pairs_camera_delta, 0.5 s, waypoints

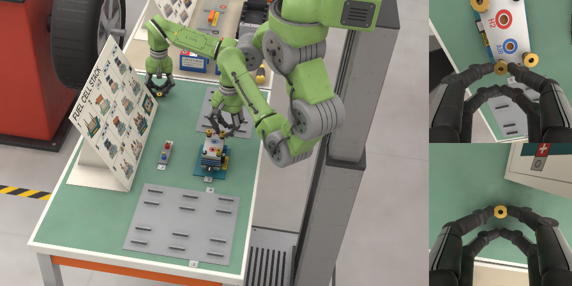R -195 -185 2091, -5 74 67, -99 3 -11, 14, tips 18 -15 147, 18 16 147, -18 5 143, -18 -7 143. L 34 -44 1835, -5 74 67, -89 -34 30, 15, tips 19 16 146, 18 -16 146, -18 -7 143, -18 7 143. Base. Camera 1296, 5 -74 -67

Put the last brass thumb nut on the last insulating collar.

R: position x=+0 y=+0 z=+0 grip=-14 thumb thumb_x=+0 thumb_y=+12 thumb_z=-5 index index_x=+0 index_y=-17 index_z=-7 middle middle_x=+0 middle_y=-6 middle_z=-3 ring ring_x=+0 ring_y=+5 ring_z=-2 | L: position x=+10 y=+12 z=-13 rotation rx=-3.3 ry=+48.8 rz=+44.4 grip=-15 thumb thumb_x=+0 thumb_y=-15 thumb_z=-7 index index_x=+0 index_y=+21 index_z=-10 middle middle_x=+0 middle_y=+12 middle_z=-6 ring ring_x=+0 ring_y=-12 ring_z=-6 | base forward=+0 left=+0 turn_left=+0.0
